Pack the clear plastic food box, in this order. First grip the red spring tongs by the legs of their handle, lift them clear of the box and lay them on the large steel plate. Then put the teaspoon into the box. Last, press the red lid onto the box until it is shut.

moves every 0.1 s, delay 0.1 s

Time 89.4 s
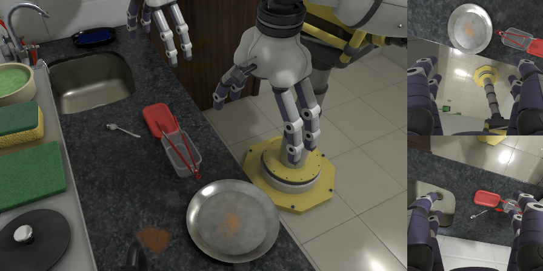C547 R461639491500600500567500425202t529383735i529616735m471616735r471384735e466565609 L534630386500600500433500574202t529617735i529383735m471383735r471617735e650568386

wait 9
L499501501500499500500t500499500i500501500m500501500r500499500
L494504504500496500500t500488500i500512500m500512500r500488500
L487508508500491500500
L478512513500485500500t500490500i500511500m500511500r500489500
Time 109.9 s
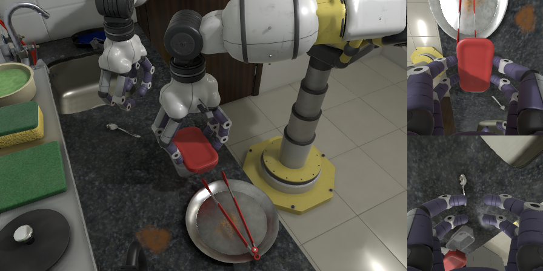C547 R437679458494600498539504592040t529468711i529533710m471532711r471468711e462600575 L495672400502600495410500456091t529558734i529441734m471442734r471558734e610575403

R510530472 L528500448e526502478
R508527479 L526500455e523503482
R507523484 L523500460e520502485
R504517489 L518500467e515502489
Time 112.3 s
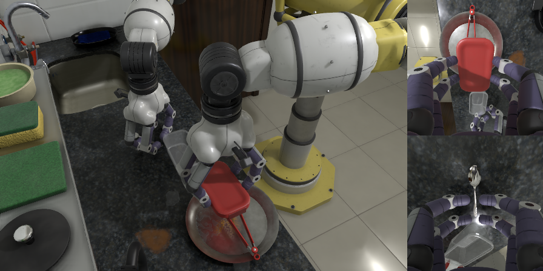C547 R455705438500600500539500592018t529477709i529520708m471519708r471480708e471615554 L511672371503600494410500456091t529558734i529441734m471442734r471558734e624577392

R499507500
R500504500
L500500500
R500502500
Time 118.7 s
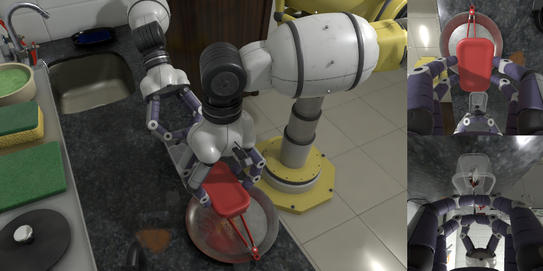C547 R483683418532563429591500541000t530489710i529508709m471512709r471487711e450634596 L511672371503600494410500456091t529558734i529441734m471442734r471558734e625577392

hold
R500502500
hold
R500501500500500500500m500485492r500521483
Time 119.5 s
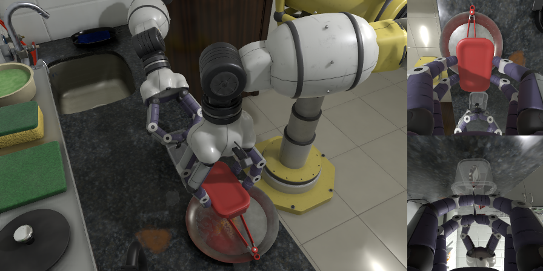C547 R483684419532561428591500541000t530489710i529508709m471512709r471486711e450636597 L511672371503600494410500456091t529558734i529441734m471442734r471558734e625577392

Rt500494500i500506500m500506500r500495500
Rt500482501i500520501m500517501r500484500
Rt500485501i500518501m500514501r500487500
Ri500513501m500510501
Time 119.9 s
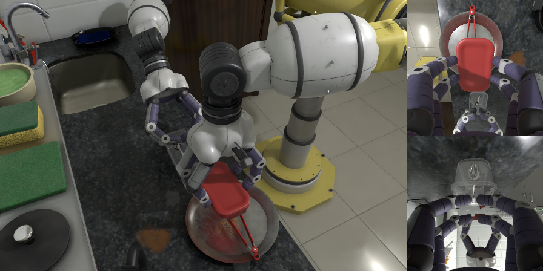C547 R483684419532561428591500541025t530473710i529524710m471525710r471474711e450636597 L511672371503600494410500456091t529558734i529441734m471442734r471558734e625577392

Rt500498500
hold
hold
hold
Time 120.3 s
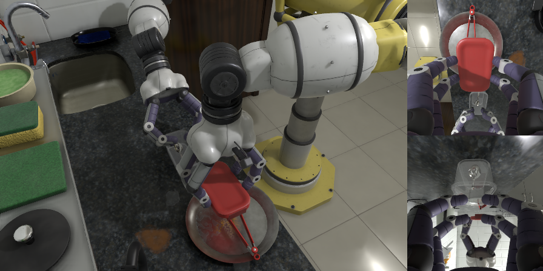C547 R483684419532561427591500541032t530471710i529528710m471528710r471471711e450636597 L511672371503600494410500456091t529558734i529441734m471442734r471558734e625577392

R500499499
R501493499505500502500
R501486499510500505500
R502480498516500508500e512447465
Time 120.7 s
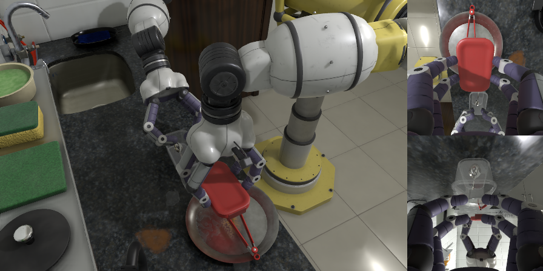C547 R483682418531566431591500541032t530471711i529528710m471528710r471471711e450631594 L510672371503600494410500456091t529558734i529441734m471442734r471558734e624577392

R501479497522500510500 Le502500499
R501481497525500511500
R500481496526500512500 L500499499500500501500
R501488498527500513500
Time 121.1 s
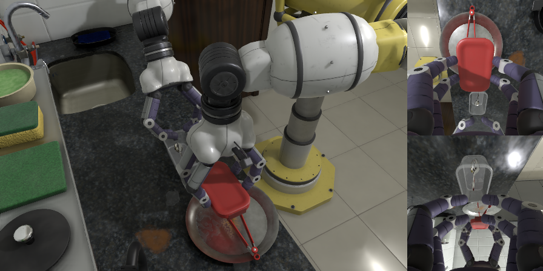C547 R483675419522587455591499541032t530471710i529528710m471528710r471471711e460609574 L511672371503600495410500456091t529558734i529441734m471442734r471558734e624577392

R501490496526500513500
R502493497524500512500
R501494498522501512500
R501496498518501511500
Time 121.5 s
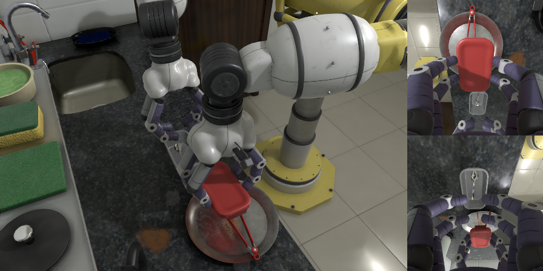C547 R482673419509599486591498541032t530471710i529528710m471528710r471471711e480598549 L511672371503600495410500456091t529558734i529441734m471442734r471558734e625577391

R501497498515500509500
R500499500509500506500
R500499500504500504500 L499500501
hold
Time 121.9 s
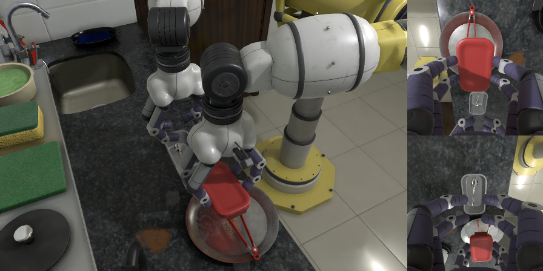C547 R482672420501600500591499541032t530471710i529528710m471528710r471471711e492597537 L511672371503600495410500456091t529558734i529441734m471442734r471558734e625577391

hold
R496498512
R491496526 L499500501
R485492540 L494499511499500499500
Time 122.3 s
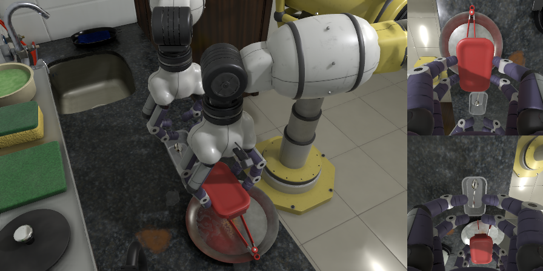C547 R480671424499600500591501541032t530471710i529528710m471528710r471471711e488594542 L511672371502600495410500456091t529558734i529441734m471442734r471558734e625577391

R483491547 L488499521498501499500
R481490552 L481500532496501498500e477491520
R481490553 L476499539495501497500
R482491552 L474498544494501497500
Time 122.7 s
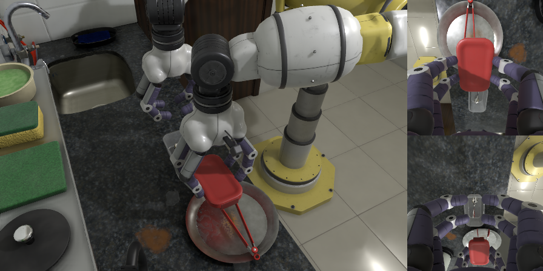C547 R473668444498600499591502541032t530471710i529528710m471528710r471471711e473588563 L504672382504599490410500457091t529558734i529441734m471442734r471558734e617575398

R481491551 L475499543494501498500
R482491551 L475500542495501498500
R482491552 L475499543496501498500
R481492552 L475499543496501497500e468499535
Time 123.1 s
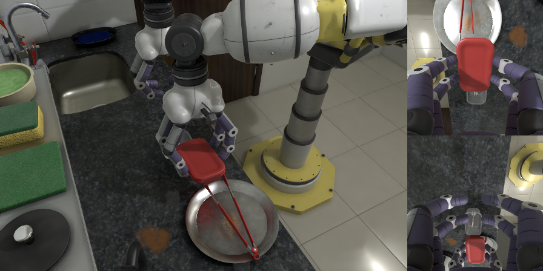C547 R466664465499600498591502541032t530471710i529528710m471528710r471471711e463586584 L493671400508598483409499458091t529558734i529441734m471442734r471558734e604573410

R481491552 L475500542495502498500e467498538
R481491552 L475499541495502498500
R481491552 L478500538495501498500
R482491552e492497547 L482503533
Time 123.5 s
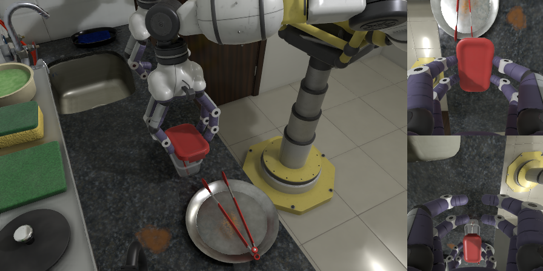C547 R458660486499600498591501541032t530471710i529528710m471528710r471471711e457585605 L483671416511596476409500459091t529558734i529441734m471442734r471558734e591574426

R482491551e494497546 L486507528
R484491547 L492511518
R485493541 L496516509
R488495533 L499520501
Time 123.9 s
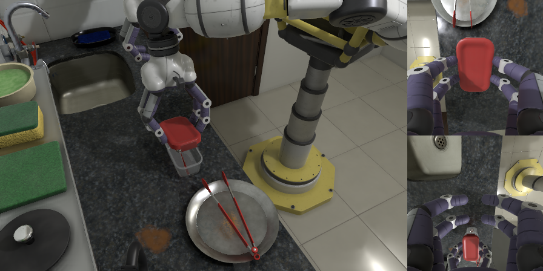C547 R452657506499600498591501541032t530471710i529528710m471528710r471471711e454585624 L479676425511596474409500459091t529558734i529441734m471442734r471558734e585577431

R492497523 L501518496
R496498512 L504512492
L505507491
L504502492501500501500
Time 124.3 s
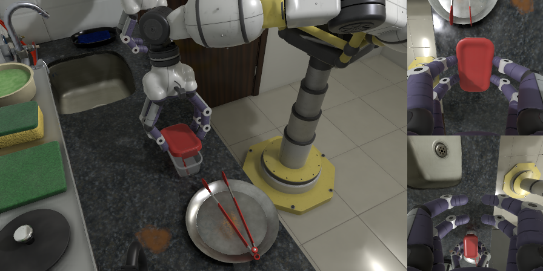C547 R449656512500600499591500541032t530471710i529528710m471528710r471471711e454586630 L480681423511596475409500459091t529558734i529441734m471442734r471558734e586579429

L503501493502500501500
L502502494504500502500
L502504495506500502500
R500500500 L503505494507500503500
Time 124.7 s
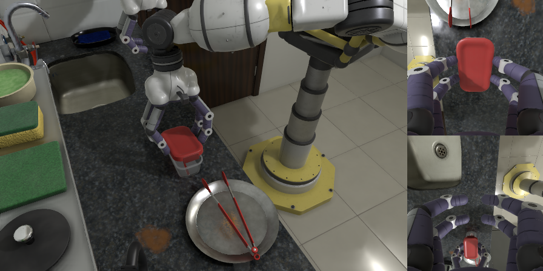C547 R449656512500600500591500541032t530471710i529528710m471528710r471471711e454586629 L481682420509597479409499459091t529558734i529441734m471442734r471558734e589579424

L502506495508500504500
L502505496508500504500
L502505496508500503500
L501505496507500503500
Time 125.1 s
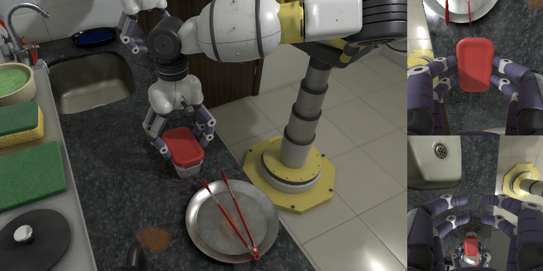C547 R449656512500600500591500541032t530471710i529528710m471528710r471471711e454586629 L482684419504599490409499459091t529558734i529441734m471442734r471558734e594581415

L501506497507500503500
L501505498506500503500
L501504498504500502500
L501502499
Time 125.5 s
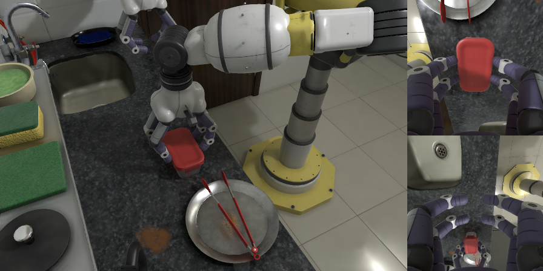C547 R449656512500600500591500541032t530471710i529528710m471528710r471471711e454586629 L482687418500600498409499459091t529558734i529441734m471442734r471558734e598584409

hold
hold
hold
L500503500
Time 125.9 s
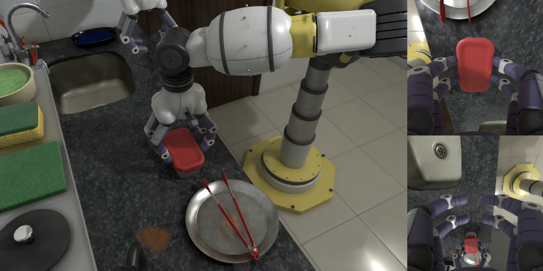C547 R449656512500600500591500541032t530471710i529528710m471528710r471471711e454586629 L482687418500600498409499459091t529558734i529441734m471442734r471558734e598584409

L500507500
L500511500
L500515500
L500518500
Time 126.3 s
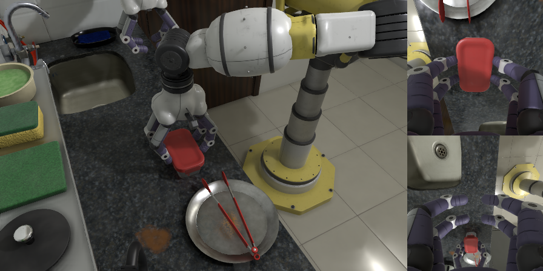C547 R450656512500600500591500541032t530471710i529528710m471528710r471471711e454585629 L482688418500600498409499459091t529558734i529441734m471441734r471558734e598585409

L500521500
L500522500
L500522500
L500522500
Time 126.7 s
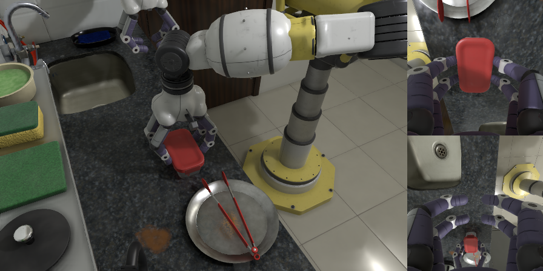C547 R450656512500600500591500541032t530471710i529528710m471528710r471471711e454586629 L482689418500600498409499459091t529558734i529441734m471441733r471558733e598585409

L500520500e498504500
L500514500e499501501
L500508500
L501502500
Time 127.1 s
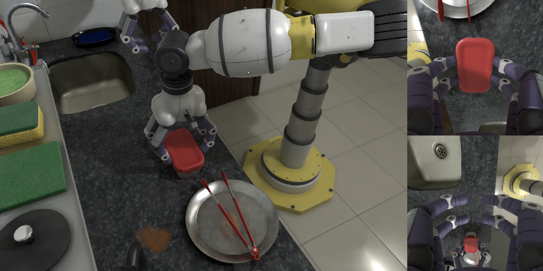C547 R450656512500600500591500541032t530471710i529528710m471528710r471471711e454586629 L482689418500600499409499459091t529558734i529441734m471441734r471558733e598585409

L500497500
L500497500
L500497500
hold
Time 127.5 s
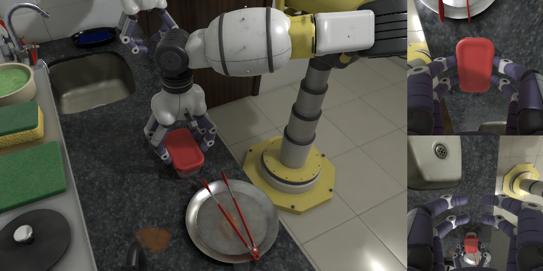C547 R449656512500600500591500541032t530471710i529528710m471528710r471471711e454586629 L482688418500600498409499459091t529558734i529441734m471441734r471558734e598584409

hold
Lt500480497i500530495m500530495r500471495
Lt500492499i500513499m500513499r500488499
Lt500501500i500499500m500499500r500501500
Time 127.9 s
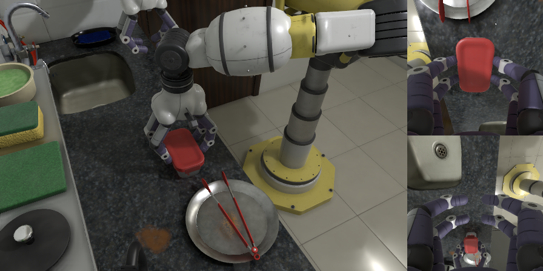C547 R449656512500600500591500541032t530471710i529528710m471528710r471471711e454586629 L482688418500600498409499459092t529558734i529441734m471441734r471558734e598584409

Lt500503500i500497500m500497500r500502500
Lt500504500i500496500m500496500r500504500
Lt500514500i500487500m500487500r500514500
Lt500521500i500480500m500480500r500522500
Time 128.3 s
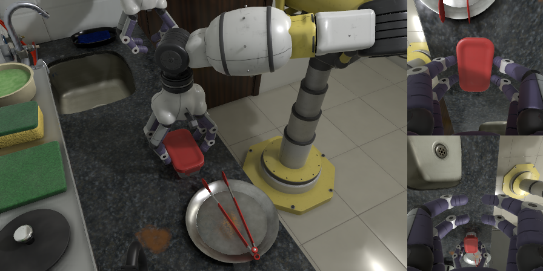C547 R449656512500600500591500541032t530471710i529528710m471528710r471471711e454586629 L482687418500600498409499459104t529565734i529435734m471435734r471564734e598584410

Lt500516500i500484500m500484500r500517500
hold
Lm500498500
hold
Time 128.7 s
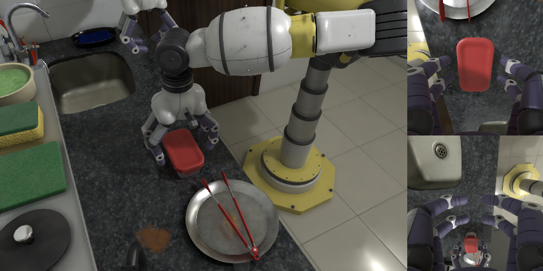C547 R449656512500600500591500541032t530471710i529528710m471528710r471471711e454586629 L482687418500600498409499459135t529580734i529420734m471420734r471580734e598584410

hold
hold
L500489500
L500475500
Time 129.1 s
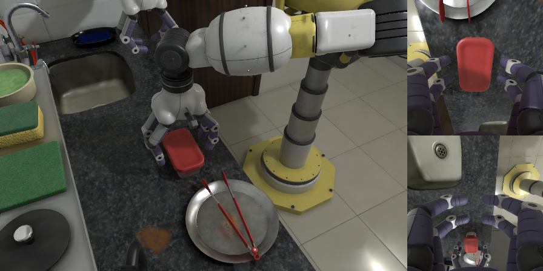C547 R449656512500600500591500541032t530471710i529528710m471528710r471471711e454586629 L482686418500600498409499459135t529580734i529420734m471420735r471580734e598583410

L504457501
L511447503
L524446504e524467498
L537453507e533465493
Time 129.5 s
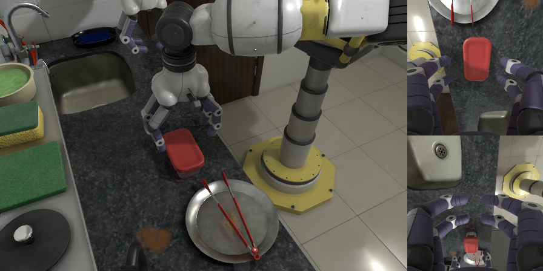C547 R449656512500600500591500541032t530471710i529528710m471528710r471471711e454586629 L487667419499600498409498459135t529581734i529420734m471420735r471580734e604573410

L543463508e538468489
L543473508
L534483506
L524489504
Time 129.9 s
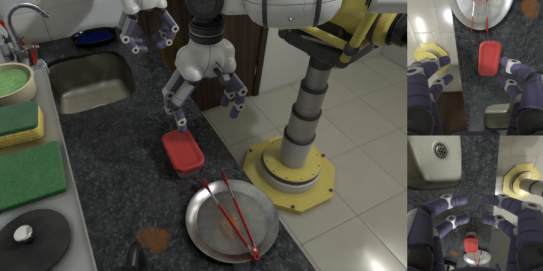C547 R450656512500600500591500541032t530471710i529528710m471528710r471471711e454586629 L503654423498600497409496460135t529581734i529420734m471420735r471580734e621561405

L513494502
hold
hold
hold
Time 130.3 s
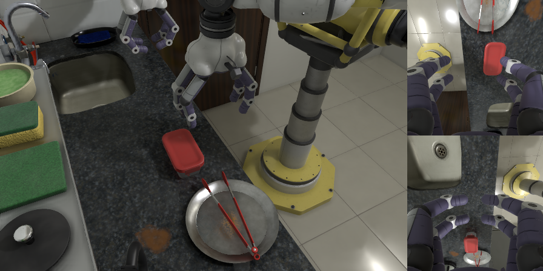C547 R449656512500600500591500541032t530471710i529528710m471528710r471471711e454586629 L507652423499600498409498460135t529581734i529420734m471420735r471580734e623560404

hold
hold
hold
hold
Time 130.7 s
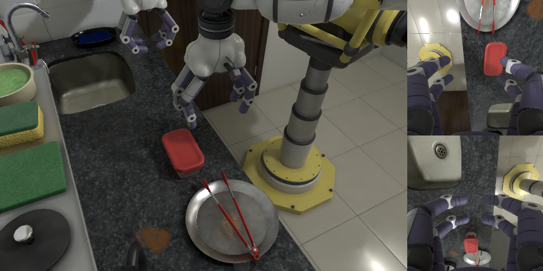C547 R449656512500600500591500541032t530471710i529528710m471528710r471471711e454586629 L507653423500600498409499459135t529581734i529420734m471420735r471580734e623561404

hold
hold
hold
hold
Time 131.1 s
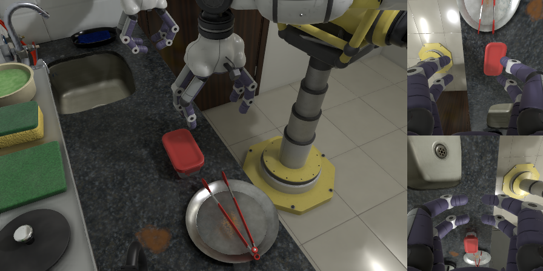C547 R449656512500600500591500541032t530471710i529528710m471528710r471471711e454586629 L507653423500600498409499459135t529581734i529420734m471420735r471580734e623561404

hold
hold
hold
hold
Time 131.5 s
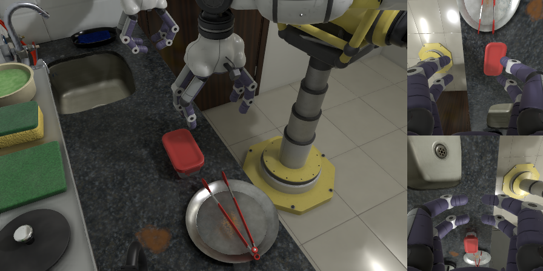C547 R449656512500600500591500541032t530471710i529528710m471528710r471471711e454586629 L507653423500600498409499459135t529581734i529420734m471420735r471580734e623561404

hold
hold
hold
hold
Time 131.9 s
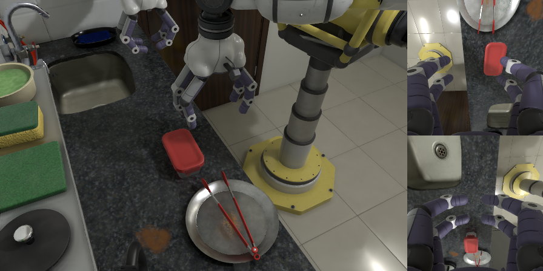C547 R449656512500600500591500541032t530471710i529528710m471528710r471471711e454586629 L507653423500600498409499459135t529581734i529420734m471420735r471580734e623561404

done
